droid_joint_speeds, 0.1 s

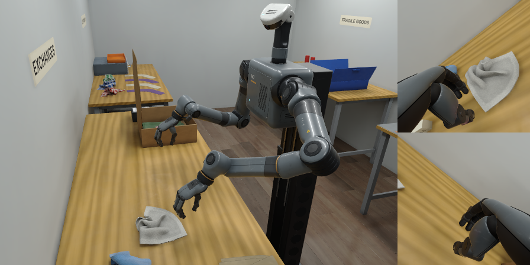R joints -3 16 -18 123 0 -80 24, 503 -204 188, 1 1 -100, 100 -1 1, 34, tips 17 22 123, 26 72 124, 6 72 125, -15 72 121. L joints 19 72 -60 121 12 -54 82, 494 250 127, 0 0 -100, -100 -8 0, 34, tips 17 -21 123, 26 -72 125, 6 -72 125, -15 -73 121. Torso joints 790. Base. Camera 691 1153 860, -23 -88 -41, -97 25 1

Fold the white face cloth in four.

[0.30, 0.00, -0.24, -0.25, 0.24, 0.07, -0.27, 0.65, 0.000, 0.000, 0.000, 0.000, 0.000, 0.000, 0.000, 0.000, 0.000, 0.000, 0.000, 0.000, 0.06, -0.07, -0.01, -0.04, 0.04, -0.06, -0.03, 0.64, 0.000, 0.000, 0.000, 0.000, 0.000, 0.000, 0.000, 0.000, 0.000, 0.000, 0.000, 0.000, 0.000, 0.000, 0.000, 0.00]
